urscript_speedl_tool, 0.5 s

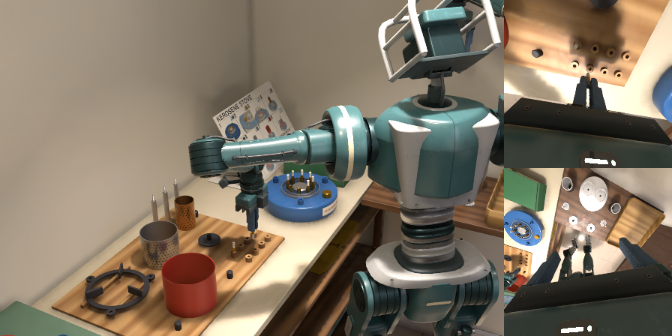R 593 584 1890, 0 100 0, 99 0 12, 110. L -28 990 1543, -1 100 -1, 49 1 87, 7. Base. Camera 1101, -1 46 89, 100 3 0

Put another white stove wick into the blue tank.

speedl(in_tool([0.000, 0.000, 0.000, 0.00, 0.00, 0.00]), a=5) # right
rq_move(0) # right
speedl(in_tool([0.022, 0.224, -0.056, -0.01, 0.01, 0.08]), a=5) # left
rq_move(240) # left
set_base([0.000, 0.000, 0.000])
